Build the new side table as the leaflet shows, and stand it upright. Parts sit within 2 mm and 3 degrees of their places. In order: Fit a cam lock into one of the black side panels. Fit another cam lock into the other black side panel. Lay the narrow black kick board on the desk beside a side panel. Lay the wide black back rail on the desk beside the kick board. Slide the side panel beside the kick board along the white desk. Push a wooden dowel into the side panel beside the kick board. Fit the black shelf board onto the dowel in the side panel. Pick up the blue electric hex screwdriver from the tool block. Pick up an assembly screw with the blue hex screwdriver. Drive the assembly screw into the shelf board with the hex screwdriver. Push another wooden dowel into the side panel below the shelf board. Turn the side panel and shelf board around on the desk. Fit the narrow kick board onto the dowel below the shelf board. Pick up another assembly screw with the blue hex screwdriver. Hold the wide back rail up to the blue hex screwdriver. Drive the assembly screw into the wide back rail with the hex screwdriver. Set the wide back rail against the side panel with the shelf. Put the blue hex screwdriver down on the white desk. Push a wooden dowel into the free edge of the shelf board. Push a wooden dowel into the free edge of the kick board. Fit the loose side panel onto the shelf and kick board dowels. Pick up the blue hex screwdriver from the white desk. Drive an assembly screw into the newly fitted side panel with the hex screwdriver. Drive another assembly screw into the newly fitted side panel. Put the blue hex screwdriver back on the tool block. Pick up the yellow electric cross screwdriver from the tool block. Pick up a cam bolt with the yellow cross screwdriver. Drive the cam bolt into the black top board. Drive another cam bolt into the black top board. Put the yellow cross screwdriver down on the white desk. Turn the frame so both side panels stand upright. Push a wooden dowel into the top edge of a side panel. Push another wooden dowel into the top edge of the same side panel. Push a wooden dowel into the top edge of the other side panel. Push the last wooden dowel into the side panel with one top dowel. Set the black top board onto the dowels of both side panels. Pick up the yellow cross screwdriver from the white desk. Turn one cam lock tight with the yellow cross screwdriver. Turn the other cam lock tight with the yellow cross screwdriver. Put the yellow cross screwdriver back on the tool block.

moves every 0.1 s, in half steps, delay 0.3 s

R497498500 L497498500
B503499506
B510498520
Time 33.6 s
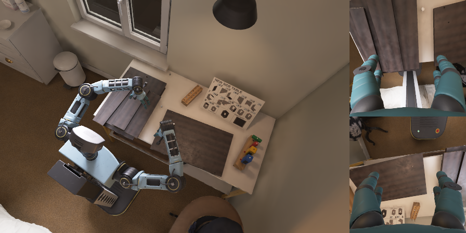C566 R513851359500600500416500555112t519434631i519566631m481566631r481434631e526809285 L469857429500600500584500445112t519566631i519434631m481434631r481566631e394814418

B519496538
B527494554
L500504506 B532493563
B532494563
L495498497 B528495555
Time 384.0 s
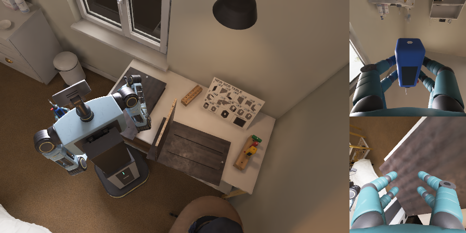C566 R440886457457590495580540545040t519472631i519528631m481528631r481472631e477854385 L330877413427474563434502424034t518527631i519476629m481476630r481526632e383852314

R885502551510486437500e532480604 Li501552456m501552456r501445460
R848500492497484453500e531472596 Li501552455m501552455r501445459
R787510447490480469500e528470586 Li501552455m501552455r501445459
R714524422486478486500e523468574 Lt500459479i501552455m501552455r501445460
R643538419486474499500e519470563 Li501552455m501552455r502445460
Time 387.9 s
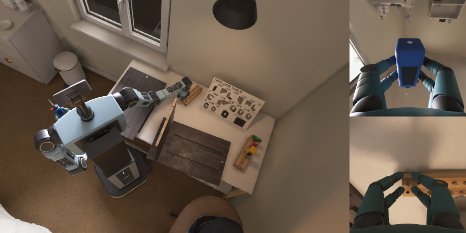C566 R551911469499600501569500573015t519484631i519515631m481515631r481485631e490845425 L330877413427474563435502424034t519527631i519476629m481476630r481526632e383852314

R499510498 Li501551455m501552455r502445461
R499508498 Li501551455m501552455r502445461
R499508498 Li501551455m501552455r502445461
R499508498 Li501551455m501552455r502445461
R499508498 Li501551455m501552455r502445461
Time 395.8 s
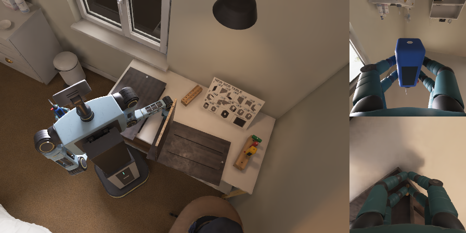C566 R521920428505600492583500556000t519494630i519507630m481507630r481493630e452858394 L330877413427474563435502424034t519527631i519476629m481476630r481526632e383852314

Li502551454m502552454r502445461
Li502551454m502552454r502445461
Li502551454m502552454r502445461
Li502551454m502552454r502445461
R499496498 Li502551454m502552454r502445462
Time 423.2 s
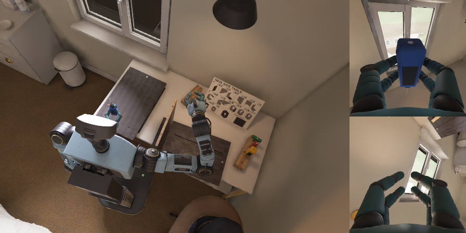C566 R543748381496546589408532479012t519486631i519514631m481514631r481486631e562792305 L423877418501474597400502502034t518527631i519477629m481476629r481527632e381852314

R419630531447458471500e500482534 Le499504498
R428628516448460473500e496480529
R437624503450462474500e498478525 Le498502501
R445618491453464475500e495476522
R455612483454466476500e495476522
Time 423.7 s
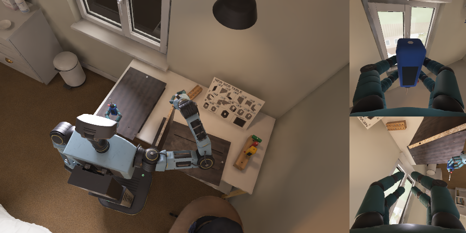C566 R526775392487577563426534442012t519486631i519514631m481514631r481486631e562789314 L423877418501474597400502502034t518527631i519477629m481476629r481527632e381852314

R464602476455468478500e499480517
R474594469458472481500e497478513
R482584466462476482500e496478511
R488572463464480486500e496478508
R492562465468482487500e498484507
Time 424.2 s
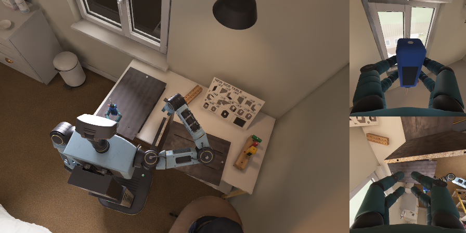C566 R516800389490595531449522417012t519486631i519514631m481514631r481486631e561785318 L423877418501474597400502502034t518527631i519477629m481476629r481527632e381852314

R494550468473486489500e498486507
R497540471478488492500e497488505
R499530477484492493500e497490505
R499520483488494495500e500494503
hold
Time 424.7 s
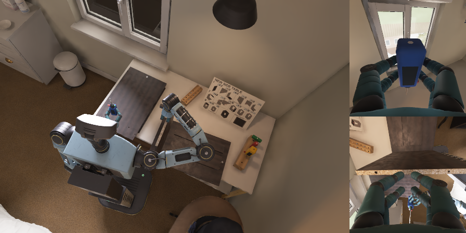C566 R515814382497600507462505408012t519486631i519514631m481514631r481486631e561781320 L423877418501474597400502502034t518527631i519477629m481476629r481527632e381852314

R498504494
hold
hold
hold
hold
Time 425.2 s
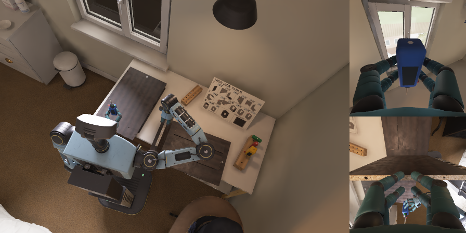C566 R515818379500600500465500406012t519486631i519514631m481514631r481486631e561779321 L423877418501474597400502502034t518527631i519477629m481476629r481527632e381852314

R497508497
R497518497
R497526497
R497526497
R497518497
hold
R496502498
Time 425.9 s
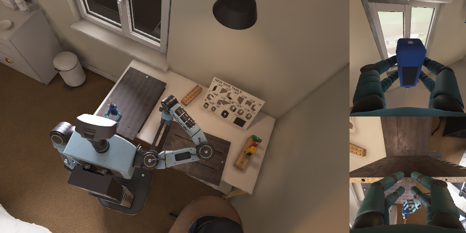C566 R515821379500600500465500406012t519486631i519514631m481514631r481486631e561780320 L423877418501474597400502502034t518527631i519477629m481476629r481527632e381852314

R496500498
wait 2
Rt500496501i500504501m500504501r500496501
Rt500476504i500525504m500524504r500475504
Rt500449499i500554499m500554498r500446499
Rt500434485i500569484m500569484r500431485
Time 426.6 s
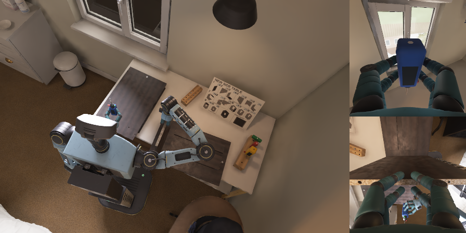C566 R515822379500600500465500406012t519486631i519514631m481514631r481486631e561781320 L423877418501474597400502502034t518527631i519477629m481476629r481527632e381852314

Rt500446477i500557477m500558477r500443477
Ri500534480m500534480r500466480
hold
hold
Rt500495496
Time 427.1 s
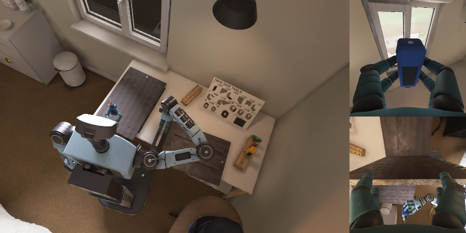C566 R515822379500600500465500406112t519417622i519579624m481580624r481420624e561781320 L423877418501474597400502502034t518527631i519477629m481476629r481527632e381852314

hold
hold
hold
hold
R495510497
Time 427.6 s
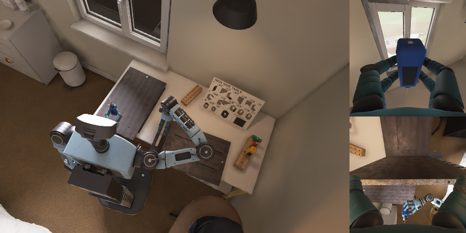C566 R515822379500600500465500406112t519406613i519594613m481594613r481405613e561781320 L423877418501474597400502502034t518527631i519477629m481476629r481527632e381852314

R495520497
R495528497502498499500
R495528497
R495526497
R496524498
R497522500
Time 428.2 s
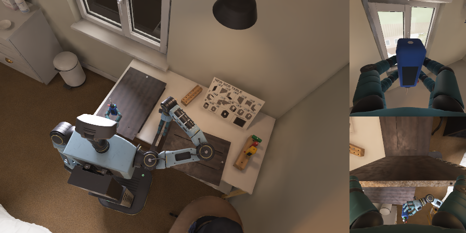C566 R515825379500600500465500406112t519405612i519594613m481594613r481405613e561782320 L423877418501474597400502502034t518527631i519477629m481476629r481527632e381852314

R497520497
R497520497
R497520497
hold
hold
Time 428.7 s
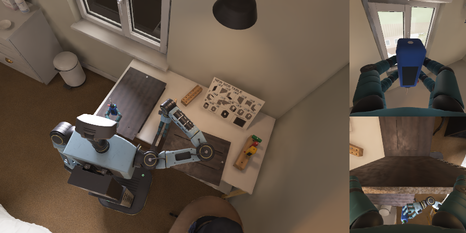C566 R515830379500600500466500406112t519405612i519594613m481594613r481405613e561784319 L423877418501474597400502502034t518527631i519477629m481476629r481527632e381852314

hold
hold
R491500508500506500500
R487500516500510500500
R486500527500518500500
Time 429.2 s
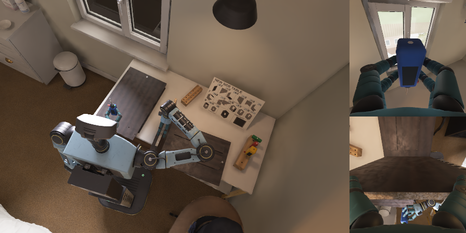C566 R515833379500600500466501406112t519405612i519594613m481594613r481405613e561784319 L423877418501474597400502502034t518527631i519477629m481476629r481527632e381852314

R491498533500522500500
R495498541500528500500
R496496545500532500500e490486535
R499498548500538500500e492490530
R506498547500542500500i500498502e492492528
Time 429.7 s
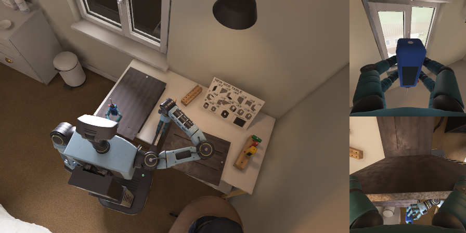C566 R514833382500600500459500409112t519405612i519596612m481594613r481405613e561784323 L423877418501474597400502502034t518527631i519477629m481476629r481527632e381852314

R513498544500544500500e492494525
R516496541500546500500
R519496539500548500500r500500499
R521496537500552500500i500497502
R521498535500554500500
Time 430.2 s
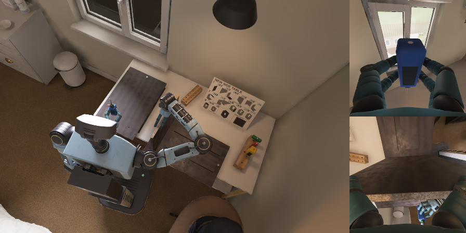C566 R514833391500600500446500416112t519405612i519596612m481594613r481406613e559783329 L422877418501474597400502502034t518527631i519477629m481476629r481527632e381852314

R523498533500554500500i500498502
R524498532502554499500
R526498531502554499500r500498498
R527498529500554500500
R530498530500554500500r500497497
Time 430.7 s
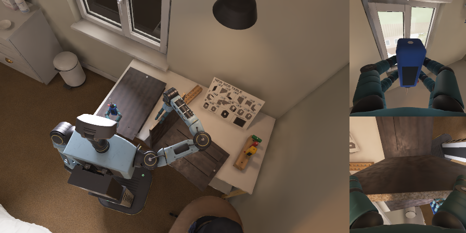C566 R519833399500600500430500428112t519405612i519594613m481594613r481407614e558782333 L423877418501474597400502502034t518527631i519477629m481476629r481527632e381852314

R533496530500554500500
R534496529502556499500i500498502
R536496527502556499500r500497497
R536496527502554499500
R537496526502554499500
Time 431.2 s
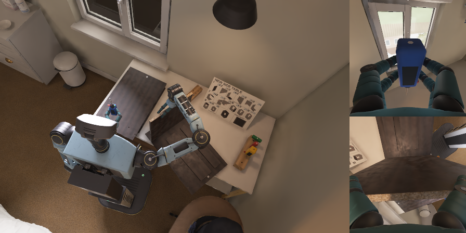C566 R525833405500600500417500445112t519405612i519595613m481594613r481406613e557782336 L423877418501474597400502502034t518527631i519477629m481476629r481527632e381852314

R540496526502556499500
R542496525502556499500r500497497
R543496524502554499500
R543496524502554499500
R545496522502554499500i500498501r500497497e493492514
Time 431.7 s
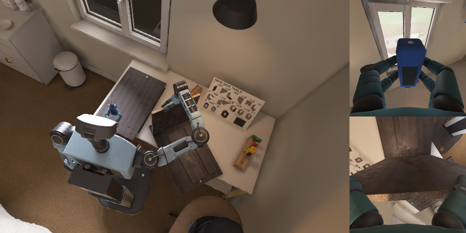C566 R532833411500600500406500465112t519405612i519594613m481594613r481406613e556783338 L423877418501474597400502502034t518527631i519477629m481476629r481527632e381852314

R545496522500552497500
R546496521500554497500
R546496521500554497500
R549496521502554496500i500501499
R549496521502554496500
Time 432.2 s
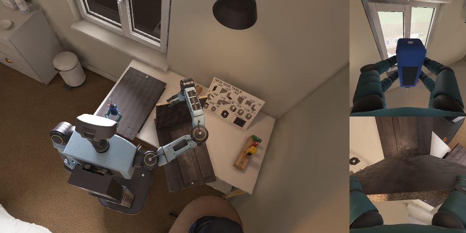C566 R542833416499600499401499486112t519405612i519593614m481594613r481405612e555782341 L423877418501474597400502502034t518527631i519477629m481476629r481527632e381852314

R551496520502552496500i500502498
R549496519500552497500r500498498
R549496524500552497500i500502498
R549494540500548497500r500498498
R548494557500542497500
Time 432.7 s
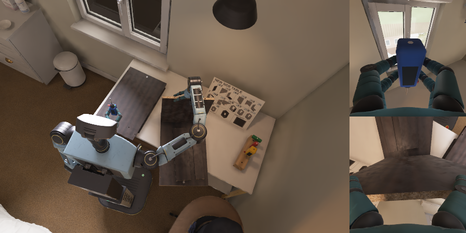C566 R552833421499600500400499508112t519405612i519593614m481594613r481405612e553782344 L423877418501474597400502502034t518527631i519477629m481476629r481527632e381852314

R534494553500536497500i500502498r500499498
R519496539500532497500i500503497 Lt501459479i499551454m499551455r499444460
hold
hold
Ri500503497r500496495
